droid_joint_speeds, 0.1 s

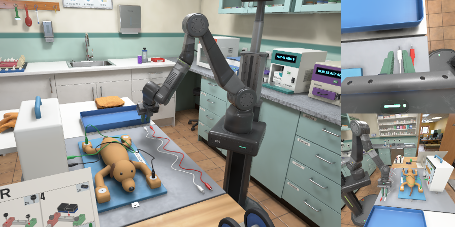R joints 52 45 104 -54 36 120, 243 -472 65, -30 -39 -87, -80 60 1, 18. Torso joints 495. Base. Camera 1307 224 583, -83 -42 -35, -46 89 2

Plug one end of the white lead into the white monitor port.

[0.01, 0.00, 0.01, -0.01, -0.01, 0.01, 0.84, 0.000, 0.000, 0.000, 0.00]
